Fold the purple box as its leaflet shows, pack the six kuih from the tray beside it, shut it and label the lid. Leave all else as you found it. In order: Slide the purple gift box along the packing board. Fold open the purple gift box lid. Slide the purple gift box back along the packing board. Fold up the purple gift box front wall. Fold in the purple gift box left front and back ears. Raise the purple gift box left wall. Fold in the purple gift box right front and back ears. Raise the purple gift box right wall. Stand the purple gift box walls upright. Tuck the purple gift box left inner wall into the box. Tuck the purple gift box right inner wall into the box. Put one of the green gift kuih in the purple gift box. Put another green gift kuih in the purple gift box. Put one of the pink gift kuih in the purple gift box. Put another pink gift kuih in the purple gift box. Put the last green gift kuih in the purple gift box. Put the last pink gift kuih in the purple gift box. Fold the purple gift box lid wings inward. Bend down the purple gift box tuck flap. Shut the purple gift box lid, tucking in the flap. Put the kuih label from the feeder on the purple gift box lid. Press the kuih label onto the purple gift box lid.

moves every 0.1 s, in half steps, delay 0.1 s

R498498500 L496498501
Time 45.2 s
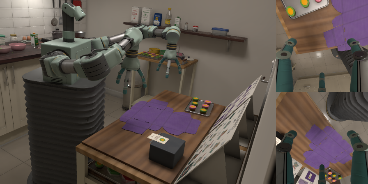C522 R493603530500600500521500598142t500418647i571541647m429541647e459564473 L553606614500600500479500402142t500582647i571459647m429459647e503554664

R498492500 L496492501
R498480500e502484502 L498480500e503486493
R496460501e502464502 L498460500e503466493
R496442501e502446502 L498442500e503448491
R496434501e500440502 L496432501e501442492
R498436500e501442504 L496436501e500444490
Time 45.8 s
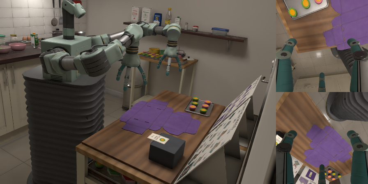C522 R493596530500600500521500598142t500418647i571541647m429541647e459556473 L553599614500600500479500402142t500582647i571459647m429459647e503546664

R498442500e503448504 L498442500e503450491
R498448500e502452502 L498450500e503454493
R498456500e504458499 L498456500e505458495
R498472500e504470499 L496472501e504470497
hold
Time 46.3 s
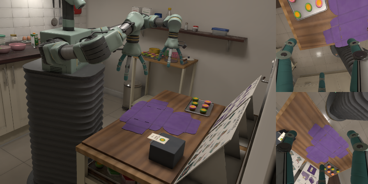C522 R493584530500600500521500598142t500418647i571541647m429541647e459545473 L553588614500600500479500402142t500582647i571459647m429459647e503535664

hold
hold
hold
L498494500
hold
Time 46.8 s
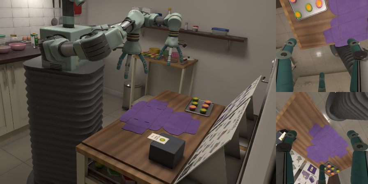C522 R493584530500600500521500598142t500418647i571541647m429541647e459545473 L553588614500600500479500402142t500582647i571459647m429459647e503535664

hold
L496498499498500500500
L495500495496500501500
L493504491494500503500
L490506485490500504500
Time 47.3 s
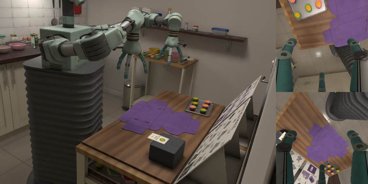C522 R493584530500600500521500598142t500418647i571541647m429541647e459545473 L553588613500600499479499402142t500582647i571459647m429459647e503535664

L487508482488500504500e504508497
L486508476485500506500e502510500
L483510472483498507500e504508497
L483510466479498509500e506512497
L480510463477496510500e504516501
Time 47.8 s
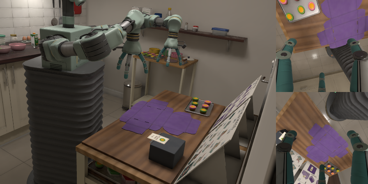C522 R493584530500600500521500598142t500418647i571541647m429541647e459545473 L550590608495599489479488403142t500582647i571459647m429459647e503537665

L477510459474496512500e505518503
L475508455470494513500e507520505
L474506449468492515500e503522508
L471502448466490516500e505524507
L471498444462488518500e506528509
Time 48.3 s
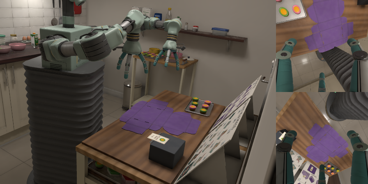C522 R493584530500600500521500598142t500418647i571541647m429541647e459545473 L546592598487594468486467407142t500582647i571459647m429459647e503540667

L471490442461486520500e506528509
L472486440459482525500e505526507
L474480439458480527500e504528510
L478474441456476531500e504528510
L481466442455474534500e502528512
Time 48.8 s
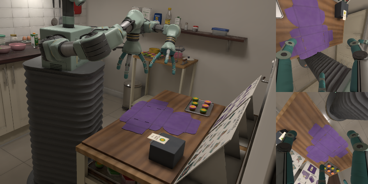C522 R493584530500600500521500598142t500418647i571541647m429541647e459545473 L540590584477577440505440420142t500582647i571459647m429459647e504545670

L487458445455470537500e502530512
L494454450454466540500e501534516
L503450455455462546500e501536516
L512446464455460550500e499532516
L524448472456458554500e499534516
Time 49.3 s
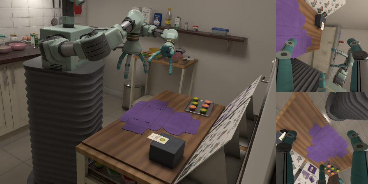C522 R493584530500600500521500598142t500418647i571541647m429541647e459545473 L539580572477545414542425449142t500582647i571459647m429459647e504551674

L533448481458456557500e499538516
L545454491459454561500e499540516
L553460502462452565500e495536519
L562472510463452571500e495532517
L568484520465452574500e495536517
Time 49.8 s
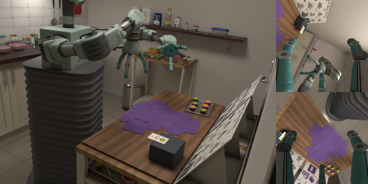C522 R493584530500600500521500598142t500418647i571541647m429541647e459545473 L550569569500508400586450496142t500582647i571459647m429459647e502559680

Re502498502 L571498529468452578500e495534517
L573516539470450582500e491534520
L572534547473450585500e491534522
L569552552475452587500e491530520
L564568559480452588500
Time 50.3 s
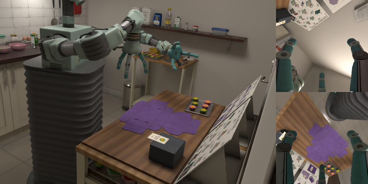C522 R493584531500600500521500598142t500418647i571541647m429541647e459545473 L568573577536498407593512536142t500582647i571459647m429459647e500566685

L557582566482452590500
R498496500 L550592573484452594500
L539602581487450595500
L529608591491448595500e489504518
L518606598495444594500e489500518
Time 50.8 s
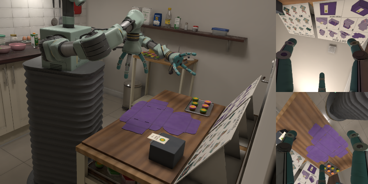C522 R493584531500600500521500598142t500418647i571541647m429541647e459545473 L580595594561524425544568558142t500582647i571459647m429459647e497569691

L504598605498444589500e489494518
L495586608501444585500e490484516
L483574610504444578500e492482513
L475562609505446572500e492480513
L466550607506446566500e492480513
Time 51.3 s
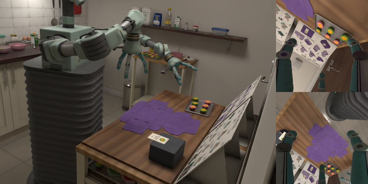C522 R493584531500600500521500598142t500418647i571541647m429541647e459545473 L579615619559564451471573561142t500582647i571459647m429459647e493567696

Re502502502 L460540604506448562500e492480511
L451530601507450560500e490480512
L446524594507452556500e491480509
L441514588508454551500e491480509
L440508582510458549500e493484507
